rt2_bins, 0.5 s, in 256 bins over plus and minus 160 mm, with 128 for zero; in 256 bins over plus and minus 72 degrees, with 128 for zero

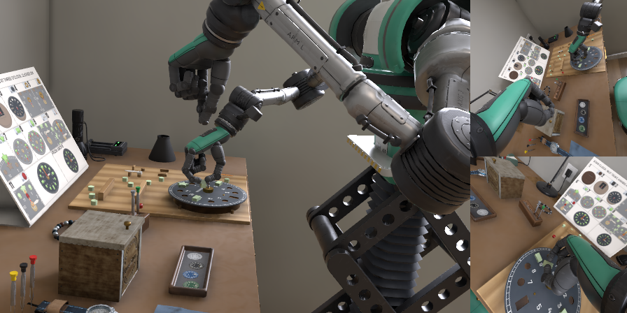R 399 -85 843, -4 16 -99, 95 31 1, 1, tips 18 34 107, 18 56 108, 7 45 63, -10 41 56, -22 41 51. L 402 233 1062, -1 0 -100, -57 82 0, 0, tips 14 -41 123, 18 -51 126, 6 -44 68, -10 -42 60, -21 -40 54. Base. Camera 386 1011 1206, -5 -97 -26, -99 3 10

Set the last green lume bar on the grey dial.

0 75 120 109 128 127 205 255 128 128 128 128 128 128 128 128 127 128 129 128 128 129 127 128 128 128 128 128 128 255 128 128 128 128 128 128 128 128 128 128 128 128 128 128 128 128 128 128
